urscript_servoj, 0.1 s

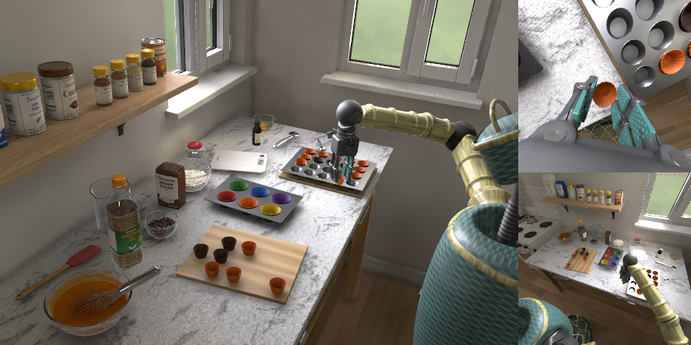R joints 107 63 95 117 106 104 -87, 616 -307 102, 1 1 -100, -61 -79 -1, 35. Torso joints 436. Base. Camera 18 1096 913, 49 -73 -48, -82 -57 4
servoj([1.8712, 1.1055, 1.6538, 2.0351, 1.8512, 1.8079, -1.5100])
rq_move(175)
set_torso([0.436])
set_base([0.000, 0.000, 0.0000])

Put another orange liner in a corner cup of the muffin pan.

servoj([1.8933, 1.2066, 1.6412, 2.0295, 1.8384, 1.8418, -1.6261])
rq_move(180)
set_base([0.000, 0.000, -0.0003])
